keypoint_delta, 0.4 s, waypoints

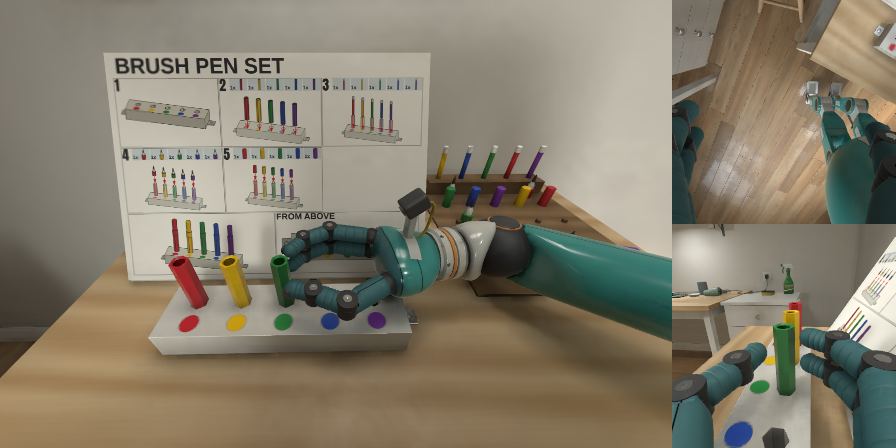R -39 194 178, -98 -2 -18, -18 -1 98, 26, tips 0 -22 146, 12 20 147, -12 21 146. L -410 -141 -45, 1 100 0, 91 -1 41, 126, tips 0 75 145, 12 -74 147, -12 -74 147. Base. Head -24 37. Camera 277, 0 60 80, 100 0 0

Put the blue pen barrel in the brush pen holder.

R581458518503527498502527489t500501500i500500500m500500500 L501500500 B500500500
